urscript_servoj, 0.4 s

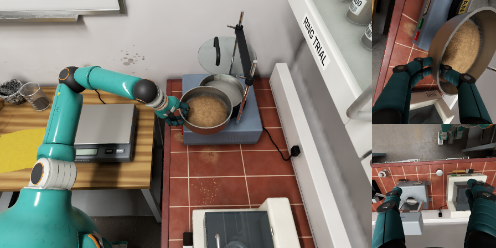R joints 168 1 120 77 41 115 47, 363 -241 470, 0 0 -100, 0 100 0, 126, tips 0 -75 146, 12 74 147, -12 74 147. L joints 133 112 -102 116 -91 82 52, 430 470 249, 45 19 -87, 80 34 49, 2, tips 0 9 144, 12 -9 145, -12 -9 145. Torso joints 472. Camera 441 -52 998, 0 55 -84, 100 -2 -1
servoj([2.9273, 0.0177, 2.0864, 1.3458, 0.7183, 2.0103, 0.8178]) # right
rq_move(0) # right
set_thumb([0.000, -0.075, 0.146]) # right
set_index([0.012, 0.074, 0.147]) # right
set_middle([-0.012, 0.074, 0.147]) # right
servoj([2.3163, 1.9621, -1.7852, 2.0196, -1.5877, 1.4392, 0.8998]) # left
rq_move(252) # left
set_thumb([0.000, 0.009, 0.144]) # left
set_index([0.012, -0.009, 0.145]) # left
set_middle([-0.012, -0.009, 0.145]) # left
set_torso([0.472])

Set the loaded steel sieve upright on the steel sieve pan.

servoj([2.9267, 0.0182, 2.0865, 1.3464, 0.7179, 2.0093, 0.8168]) # right
servoj([2.2177, 1.8997, -1.7930, 1.7556, -1.6339, 1.3755, 0.8440]) # left
rq_move(255) # left
set_thumb([0.000, -0.009, 0.133]) # left
set_index([0.012, 0.007, 0.137]) # left
set_middle([-0.012, 0.005, 0.138]) # left
